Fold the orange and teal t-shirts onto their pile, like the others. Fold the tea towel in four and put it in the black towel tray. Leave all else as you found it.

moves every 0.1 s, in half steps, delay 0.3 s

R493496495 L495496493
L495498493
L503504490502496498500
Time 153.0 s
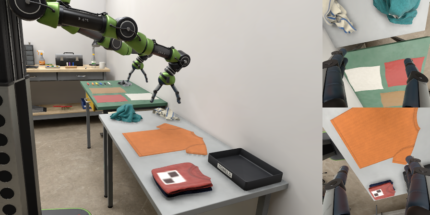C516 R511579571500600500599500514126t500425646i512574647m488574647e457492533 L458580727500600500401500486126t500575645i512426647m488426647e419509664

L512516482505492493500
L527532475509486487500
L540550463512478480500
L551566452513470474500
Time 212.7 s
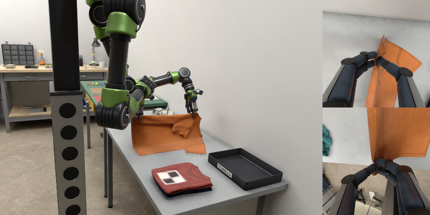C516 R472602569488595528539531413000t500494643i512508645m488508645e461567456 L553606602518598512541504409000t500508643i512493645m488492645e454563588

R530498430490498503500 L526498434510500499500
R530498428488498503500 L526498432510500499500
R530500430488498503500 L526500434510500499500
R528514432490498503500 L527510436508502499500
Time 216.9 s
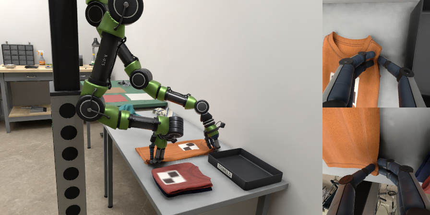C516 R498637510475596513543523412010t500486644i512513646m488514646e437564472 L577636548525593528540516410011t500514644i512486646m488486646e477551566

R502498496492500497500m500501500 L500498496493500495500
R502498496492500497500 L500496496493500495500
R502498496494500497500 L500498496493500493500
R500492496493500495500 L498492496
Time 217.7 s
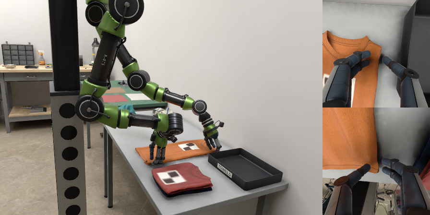C516 R499636509479598506543515411025t500478645i512521647m488521647e437564471 L578636547531593522541507409026t500522645i512479646m488479646e474554568

R502464502495500495500 L489462495496500502500
R502462500495500495500 L489462495494500503500
R502462500495500495500 L489462495
R502468500495500495500 L491468495496500500500
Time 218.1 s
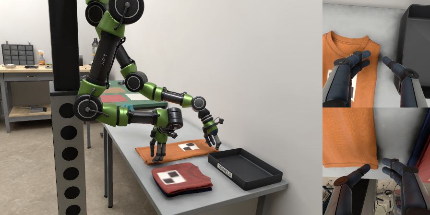C516 R500631508482598504544512411025t500478645i512521647m488521647e435563470 L577630546531593520541506409026t500522645i512479646m488479646e471556568

L494478497
hold
hold
hold
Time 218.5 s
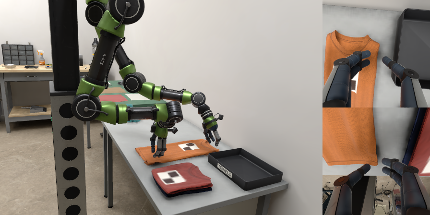C516 R500626508484599501544508410025t500478645i512521647m488521647e434563468 L576625545530594517541504409026t500522645i512479646m488479646e468557569

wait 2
R509498507500500498500 L473496513496500502500
R522498516499502494500 L449496528495500507500
R533498520499502492500 L426496541493500509500
R537498524497504490500 L419494546493500511500
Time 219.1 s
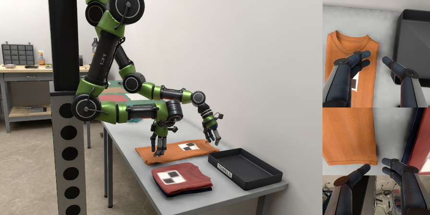C516 R501625508485599501544507410025t500478645i512521647m488521647e434563468 L575625545530594517541504409026t500522645i512479646m488479646e468557569

R539498524497504490500 L415494546493500511500
R539498524499504490500 L415496546493500511500
R539500524499502490500 L415496546493500511500
R539500524499502490500 L415496546491500511500
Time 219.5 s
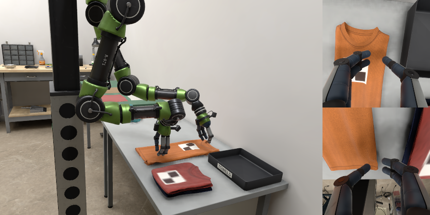C516 R506625511489599500543505410025t500478645i512521647m488521647e437564468 L565624550526596514541502409026t500522645i512479646m488479646e460561572

R539500524499502490500 L415496546491500511500
R539498524499502490500 L417496544493500513500
R544500527499502492500 L424500535493500513500
R548504531 L433506526495500513500
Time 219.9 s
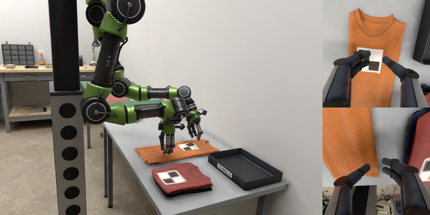C516 R512626515493600499542502409025t500478645i512521647m488521647e442565468 L552623557521597510541501409026t500522645i512479646m488479646e449566576

R552506534500502496500 L442510519495500513500
R555508536 L445514515495500513500
R555508536502500496500 L447514512495500513500
R555508536 L445514513493500513500
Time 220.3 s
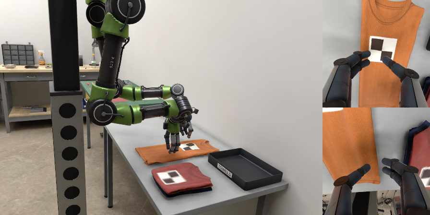C516 R519626519497600499541500409025t500478645i512521647m488521647e448567469 L540624563514599506541500409026t500522645i512479646m488479646e440568578

R553506536 L445512513493500513500
R553506536502500498500 L443512513495500513500
R553508536502500498500 L445512513495500511500
R552508534 L447512512495500511500
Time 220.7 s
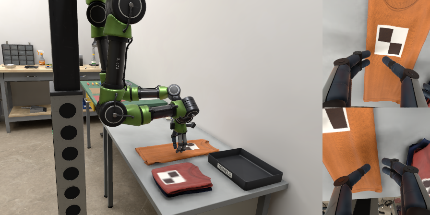C516 R528627524499600499541500409025t500478645i512521647m488521647e456569472 L532626565508600503540500409026t500522645i512479646m488479646e435569579

R537504526502500498500 L461510509
R522502516
hold
L496500500500500502500
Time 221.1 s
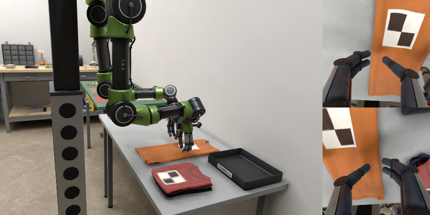C516 R536629530499600500541500409025t500478645i512521647m488521647e465569476 L524628567502600501540500409026t500522645i512479646m488479646e430569579

hold
hold
hold
hold
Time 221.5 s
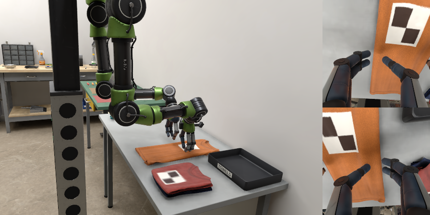C516 R538629531500600500541500409025t500478645i512521647m488521647e468569478 L522629567500600500541500409026t500522645i512479646m488479646e429569579

R498498502 L498498502 B499499500
R501498506 L499498506 B498498500
R501498510 L501498510 B497496500
R503498512 L501498512 B496496500
R504500514 L504500514 B495495500
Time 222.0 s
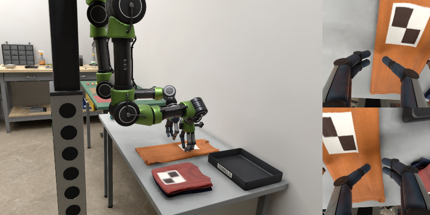C516 R538629531500600500541500409025t500478645i512521647m488521647e468569478 L522629567500600500541500409026t500522645i512479646m488479646e429569579

R504500516 L504500518 B495494500
R504498520 L505500522 B494493500
R507498523 L507498523 B493493500
R507498525 L507498525 B493492500
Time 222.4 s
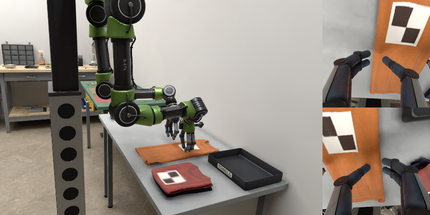C516 R538629531500600500541500409025t500478645i512521647m488521647e468569476 L522629567500600500541500409026t500522645i512479646m488479646e429569577

R508498529 L507498527 B492491500
R508498531 L510498531 B491490500
R510500533 L510498531 B491490500
R508498533 L510498535 B491489500
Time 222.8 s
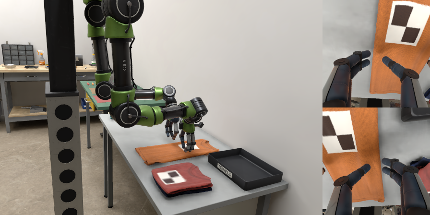C516 R538629531500600500541500409025t500478645i512521647m488521647e469569474 L522629567500600500541500409026t500522645i512479646m488479646e429569573

R510500537 L510500537 B490488500
R511498539 L511500539 B489488500
R511498541 L511498539 B489488500
R511498541 L511498541 B489488500
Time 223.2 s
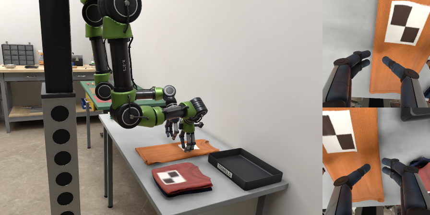C516 R538629530500600500541500409025t500478645i512521647m488521647e471569470 L522629566500600500541500409026t500522645i512479646m488479646e430569569

R513498543 L511498543 B488487501
R513498543 L513498543 B488487501
R513498543 L513498545 B488486500
R511498543 L513500543 B488486500
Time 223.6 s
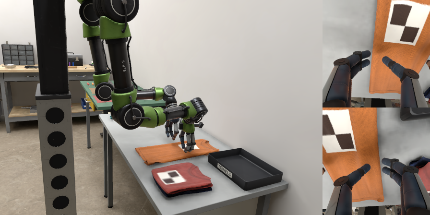C516 R538629530500600500541500409025t500478645i512521647m488521647e473569467 L522629566500600500541500409026t500522645i512479646m488479646e430568564

R513500545 L513500545 B488487500
R513498543 L513498543 B488487500
R513498545 L511498545 B488487500
R511498543 L513498545 B488487500
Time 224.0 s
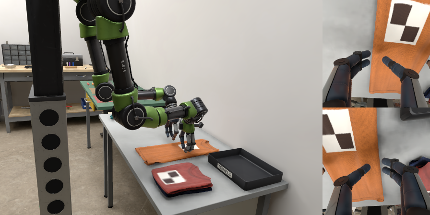C516 R538629530500600500541500409025t500478645i512521647m488521647e475568463 L522629566500600500541500409026t500522645i512479646m488479646e431568558

R513498543 L513498543 B489487500
R511498541 L513498541 B489487500
R511498541 L513498539 B489488500
R511500539 L511498539 B489488500
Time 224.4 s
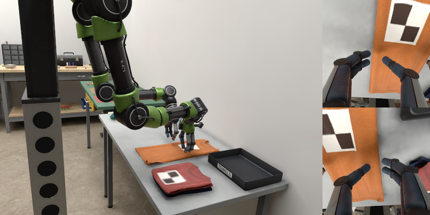C516 R538629530500600500541500409025t500478645i512521647m488521647e477566461 L522629566500600500541500409026t500522645i512479646m488479646e433567554

R511498539 L508498537 B490489500
R510498535 L508498537 B491489500
R510498533 L510498535 B491490500
R510498531 L510500533 B491490501
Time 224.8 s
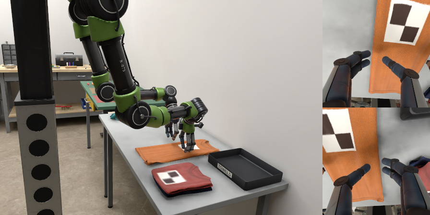C516 R538629530500600500541500409025t500478645i512521647m488521647e478565459 L522629565500600500541500409026t500522645i512479646m488479646e434566550

R508498529 L510498529 B492491500
R507498527 L505498526 B493492500
R505500526 L507498523 B494493500
R507498523 L507498521 B494494500
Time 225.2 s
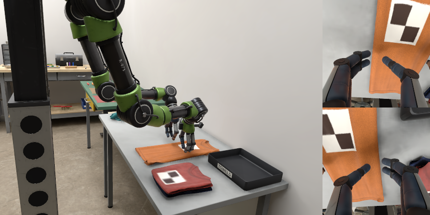C516 R538629530500600500541500409025t500478645i512521647m488521647e480563457 L522629566500600500541500409026t500522645i512479646m488479646e436565547

R504498520 L506498519 B495495500
R504498516 L504498518 B496495500
R503498512 L502498514 B497496500
R503498510 L501498510 B497497500
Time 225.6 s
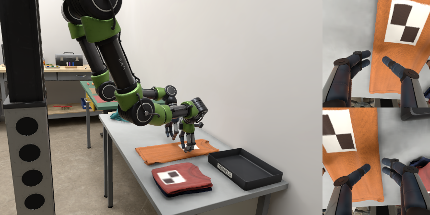C516 R538629530500600500541500409025t500478645i512521647m488521647e481561456 L522629566500600500541500409026t500522645i512479646m488479646e437563545

L501498506
R498498504 B499499500
hold
L500500500
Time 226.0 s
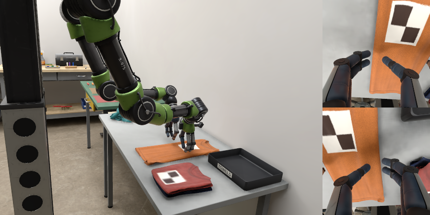C516 R538629530500600500541500409025t500478645i512521647m488521647e482560456 L522629566500600500541500409026t500522645i512479646m488479646e438563544

hold
hold
hold
R500508498t500498500i500502500m500502500 L500506498t500502500i500498500m500498500
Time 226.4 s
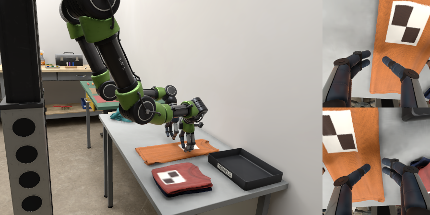C516 R538629531500600500541500409025t500478645i512521647m488521647e482560456 L522629567500600500541500409026t500522645i512479646m488479646e438563544

R500516498 L500516496
R500524500m500502500 L502524496
R500526500 L501528494
R500528500 L502528496
R500528500 L501528494
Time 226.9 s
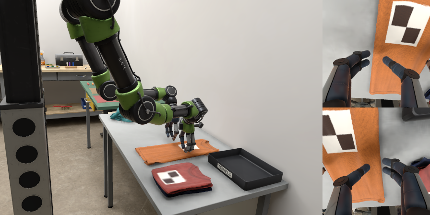C516 R538630531500600500541500409028t500477645i512522647m488522647e482560456 L522630567500600500541500409029t500524645i512478646m488477646e438563544

R500528500 L502528496
R500526498 L502526496
R500522500 L500522496
R500516498 L500516498
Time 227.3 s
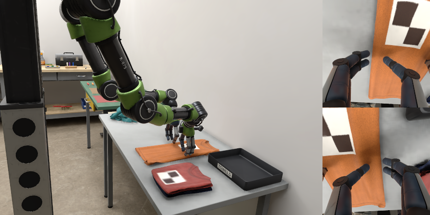C516 R538634531500600500541500409029t500476645i512523647m488523647e484559457 L522634566500600500541500409030t500524645i512477646m488477646e439562544

R500512498 L500514498
R500510498 L500510498
hold
L498504498
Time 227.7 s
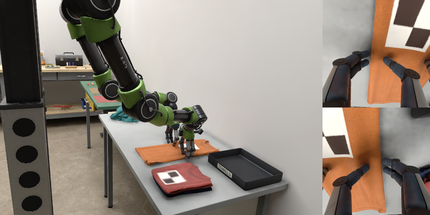C516 R538638531500600500541500409029t500476645i512523647m488523647e485558458 L523638566500600500541500409030t500524645i512477646m488477646e440562545

hold
Rt500499500
hold
Lt500501501
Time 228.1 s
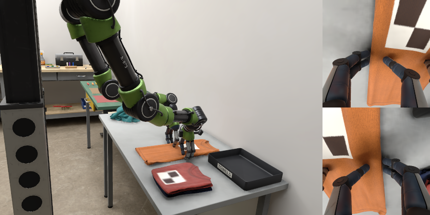C516 R538639531500600500541500409029t500476645i512523647m488523647e485558459 L523639565500600500541500409030t500524645i512477646m488477646e440561545

Rt500502501i500498500m500498500 Lt500498501i500502500m500503500
R498502500t500502499i500497499m500497499 L500502496t500497499
R496502502t500502500i500497500m500497500 Lt500497500i500503500
R497502504i500499500 L501502494i500501500
R495502505t500506499i500496499m500496499 L501502492t500494499i500504499m500504499
R495502505t500510497i500492497m500492497 L501502492t500489496i500508497m500508497
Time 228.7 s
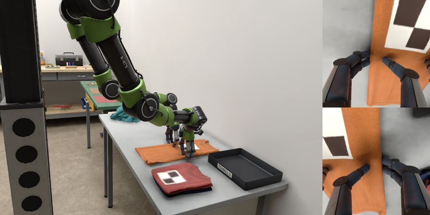C516 R538639531500600500541500409026t500478645i512521646m488521646e485558459 L523639565500600500541500409026t500522645i512479646m488479646e441561545

R495502505t500511496i500491497m500491497 L501502492t500488496i500510497m500510497
R495500505t500509497i500493498m500493498 L501500492
R495498507i500495499m500495499 L501498492t500494498i500505499m500505499
R495498507t500504499i500496499m500496499 L501498490t500495499i500504500m500504500
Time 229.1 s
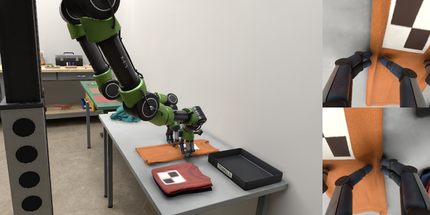C516 R538640532500600500541500409013t500485643i512515645m488515645e485557459 L524640564500600500541500409013t500514643i512484645m488484645e441561545

R495498505t500504500i500496500m500496500 Li500504500m500504500
Lt500496499i500504499m500504499
Rt500504499i500497499m500496499 L500500496t500495499i500505499m500505499
R498500500t500505499i500496499m500495499
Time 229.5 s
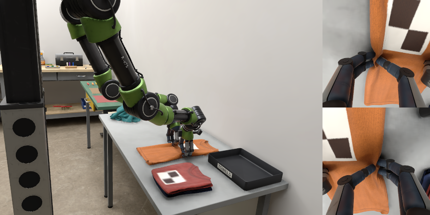C516 R537640534500600500541500409002t500491641i512510643m488510643e485557460 L524640563500600500541500409002t500508642i512490644m488490644e441562544

Ri500496499
Ri500496499 Lt500494498i500505498m500505498
Rt500506498i500495499m500494498 Li500506498m500506498
hold
Ri500495499
Lt500493497
Rt500506497i500494498m500493498
hold
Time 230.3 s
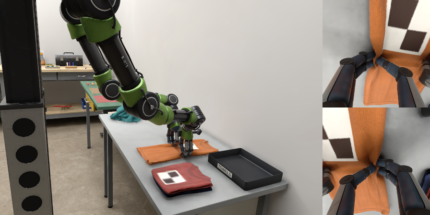C516 R537640534500600500541500409000t500492643i512508645m488509645e485557460 L524640563500600500541500409000t500507643i512491645m488491645e441562544

hold
Rt500507497
R500492498502500500500 L498492498498500498500
R500480496506500501500 L498480500495500495500
R500468496510500501500 L498468500493500493500
R498460496512502503500 L498460500491500491500
R498458496514500502500 L498456500491500491500
R500456496514500502500 L496456500489500491500
R499458494514500500500 L496456502489500491500
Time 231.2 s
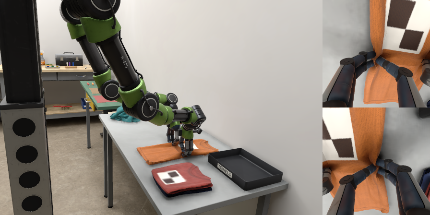C516 R537638534500600502541502409000t500492643i512507645m488508645e484558459 L524638563502600498541498409000t500507643i512491645m488491645e440562544

R499456494512500501500 L498456502489500491500
R500456496512500503500 L498456502491500491500
R500456496512500503500 L498456502491500491500
R500464496512500503500 L496464500491500493500
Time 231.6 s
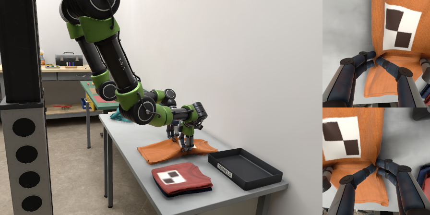C516 R537631534499600510541509409000t500492643i512507644m488508645e482560455 L524631563506600493540491409000t500507643i512491645m488491645e437563544

R500476496 L498476500
L498488498
hold
hold
